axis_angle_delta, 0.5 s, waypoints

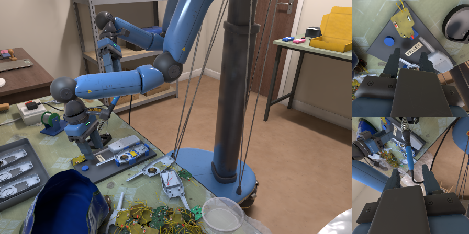R 407 113 231, -12 67 -74, -41 -71 -57, 50. L 475 360 55, -20 -3 -98, -42 -90 11, 44. Base. Camera 301 1057 552, -12 -87 -49, -99 14 0

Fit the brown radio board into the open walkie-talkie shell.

right position: 0.0 0.0 0.0
left position: 5.7 -0.3 -0.5; rotation: 0.07 0.18 0.98 34.9
base: 0.0 0.0 0.0
